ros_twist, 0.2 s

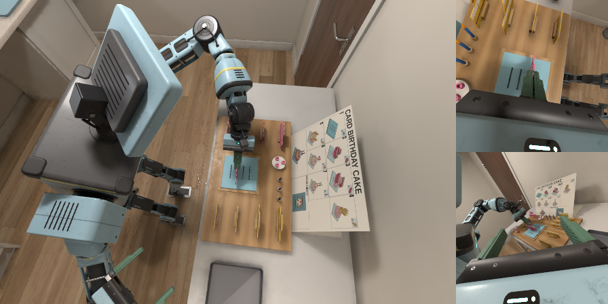R 311 -345 299, 64 77 -7, 74 -64 -22, 110. L 480 24 115, 1 -62 -79, -100 -1 0, 1. Base. Camera 501 -273 898, -7 41 -91, 99 12 -3

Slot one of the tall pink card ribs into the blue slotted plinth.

right_twist: {linear: {x: 0.000, y: 0.000, z: 0.000}, angular: {x: 0.00, y: 0.00, z: 0.00}}
right_gripper: {position: 0.110}
left_twist: {linear: {x: 0.000, y: 0.000, z: -0.021}, angular: {x: 0.00, y: 0.00, z: 0.00}}
left_gripper: {position: 0.000}
cmd_vel: {linear: {x: 0.000, y: 0.000}, angular: {z: 0.00}}
